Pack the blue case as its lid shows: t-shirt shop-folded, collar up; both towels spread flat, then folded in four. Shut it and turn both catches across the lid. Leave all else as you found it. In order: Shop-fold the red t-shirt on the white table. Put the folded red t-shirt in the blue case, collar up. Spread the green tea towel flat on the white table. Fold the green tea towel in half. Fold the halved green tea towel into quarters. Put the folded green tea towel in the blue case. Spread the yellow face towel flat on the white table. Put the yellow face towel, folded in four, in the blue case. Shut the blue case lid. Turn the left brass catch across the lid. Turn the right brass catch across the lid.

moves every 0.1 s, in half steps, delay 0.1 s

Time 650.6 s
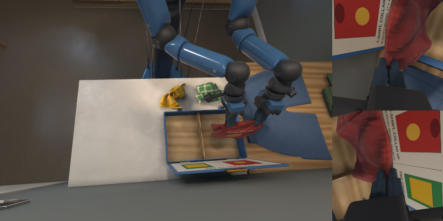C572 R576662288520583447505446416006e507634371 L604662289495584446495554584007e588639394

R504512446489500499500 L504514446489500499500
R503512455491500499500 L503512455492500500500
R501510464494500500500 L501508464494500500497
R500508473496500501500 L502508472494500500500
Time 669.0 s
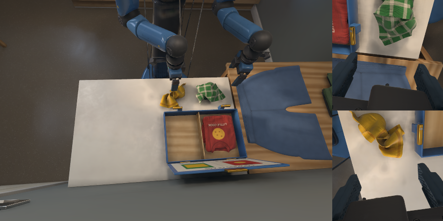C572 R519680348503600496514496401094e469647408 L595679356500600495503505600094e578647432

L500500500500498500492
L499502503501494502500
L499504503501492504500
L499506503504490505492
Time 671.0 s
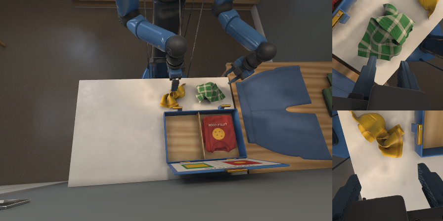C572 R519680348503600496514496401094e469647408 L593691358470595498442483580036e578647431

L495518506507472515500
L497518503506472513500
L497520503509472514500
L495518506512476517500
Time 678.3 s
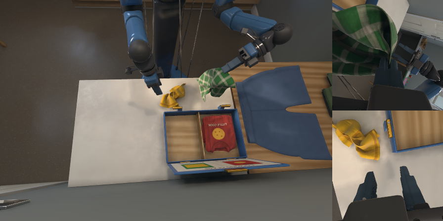C572 R503676333533593483506480402040e472645418 L569646343425555463451416476003e578647430

R480496483496502489500 L479410481493498513500
R481494485495502491500 L478414482493500513500
R483494484495502491500 L478416484495500512500
R483496484497502490500 L479418486495500512500
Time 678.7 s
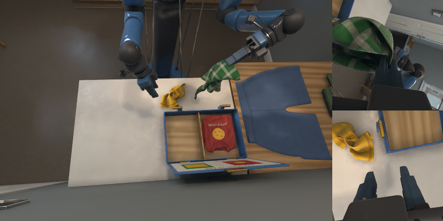C572 R499675330540590480503477403040e474645418 L564627339422547459458412479003e582647422

R483496486497500490500 L479424486495500510500
R485496486496500493500 L479430486495500510500
R486496488496502493500 L479432486495500510500
R486496488498502492500 L479438488495500510500
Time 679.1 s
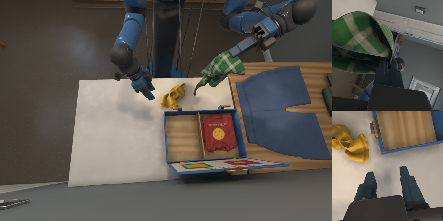C572 R496675326546586477501474403040e476646416 L560611336418540458465408482003e586646412

R488496489498502494500 L481444491496500508500
R491498490498500494500 L483450493496500508500
R491498492498500494500 L485456492
R492498494 L487462492497500505500
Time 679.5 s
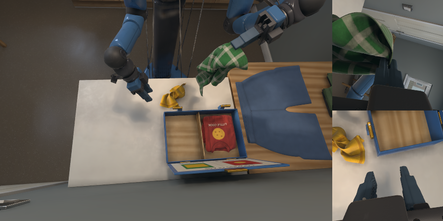C572 R493674324550583476499473404040e477646414 L555599334416534457470406484003e588644404

R492498496497500497500 L490470495497500505500
L493482498
R500498500
hold
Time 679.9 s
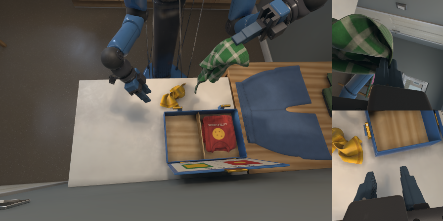C572 R492674323551582474498471404040e478646414 L553594333416532457472405485003e589642399

hold
R500500500
hold
hold
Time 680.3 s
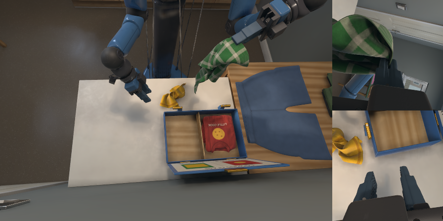C572 R492674323551582474498471404040e478646414 L553594333416532457472405486003e589642399

hold
hold
hold
hold
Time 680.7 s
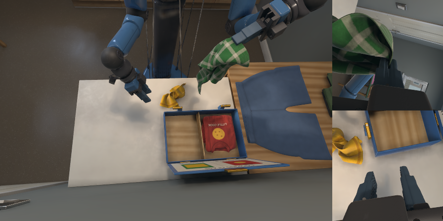C572 R492674323551582474498471404040e478646414 L553594333416532457472405486003e589642399

hold
hold
hold
hold
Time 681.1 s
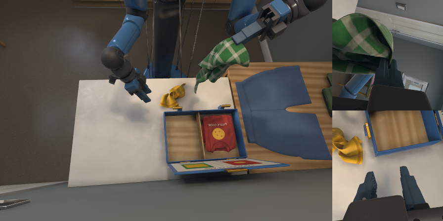C572 R492674323551582474498471404040e478646414 L553594333416532457472405486003e589642399

hold
hold
hold
hold
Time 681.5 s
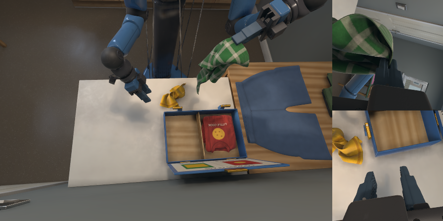C572 R492674323551582474498471404040e478646414 L553594333416532457472405486003e589642399

hold
hold
hold
hold
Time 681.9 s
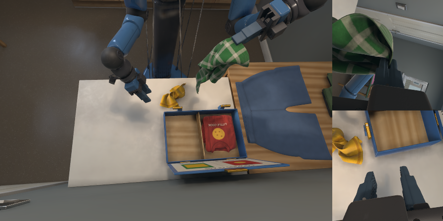C572 R492674323551582474498471404040e478646414 L553594333416532457472405486003e589642399

hold
hold
hold
hold
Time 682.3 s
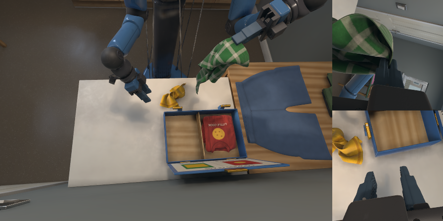C572 R492674323551582474498471404040e478646414 L553594333416532457472405486003e589642399

hold
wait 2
B499496498
B497488493
B495479488
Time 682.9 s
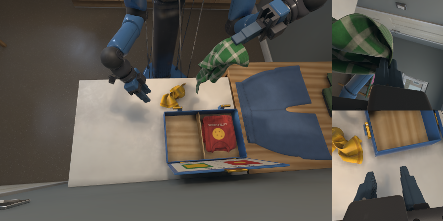C572 R491674323551582474498471404040e477646414 L553594333415531457472405486003e589642399

B493470484
B492462480
L487498500 B490457477
B489455475
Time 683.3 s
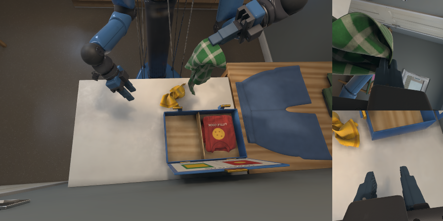C572 R470674325550582471493471405040e464646416 L533594331413531462471405487003e574642396

B489454474
B489455475
B490458477
B491463479
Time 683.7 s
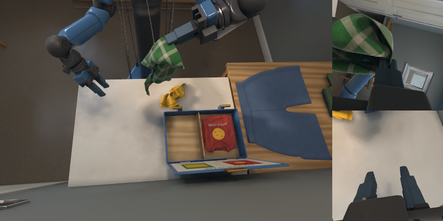C572 R441674330548582468485471405040e442646421 L503594331411532468470405489003e550642392

B493469482
B494476486
B496484491
B499493496
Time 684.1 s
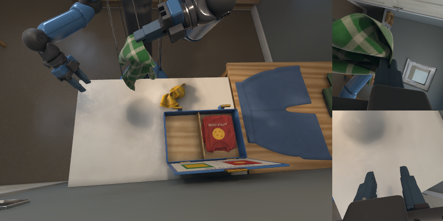C572 R422674334546582465480471406040e426646425 L484594332409532473469405491003e533642390

hold
hold
hold
hold
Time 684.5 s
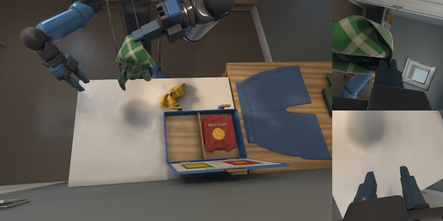C572 R422674334546582465480471406040e425646426 L485594332409531473470405491003e531642390

hold
hold
hold
hold
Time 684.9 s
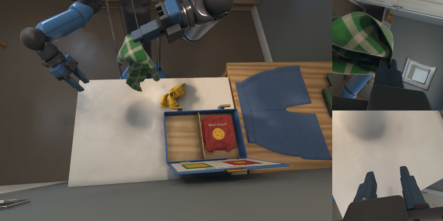C572 R421674334546582465480471406040e425646426 L483594332409532473470405491003e531642390

hold
hold
hold
hold
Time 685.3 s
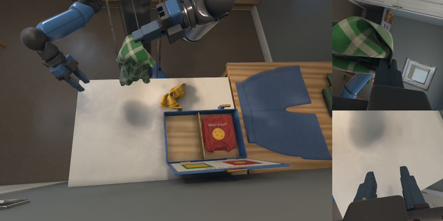C572 R422674334546582465480471406040e424646426 L484594332409531473470405491003e531642390

hold
hold
hold
hold
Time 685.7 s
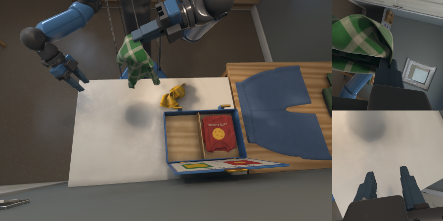C572 R421674334546582465480471406040e424646426 L484594332409532473470405491003e531642390

hold
hold
hold
hold
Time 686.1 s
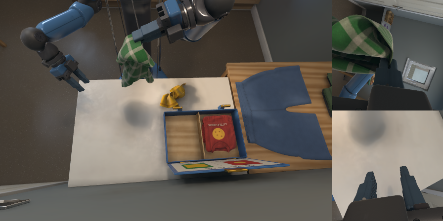C572 R421674334546582465480471406040e424646426 L484594332409532473470405491003e531642390

hold
hold
hold
hold
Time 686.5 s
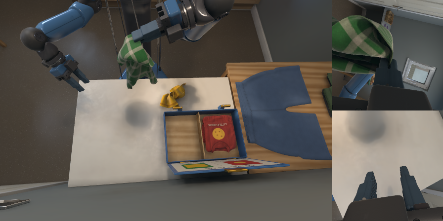C572 R421674334546582465480471406040e424646426 L484594332409532473470405491003e531642390

hold
hold
hold
hold
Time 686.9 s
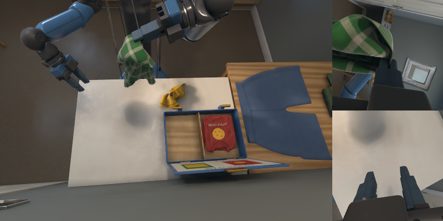C572 R421674334546582465480471406040e424646426 L484594332409532473470405491003e531642390

hold
hold
hold
hold
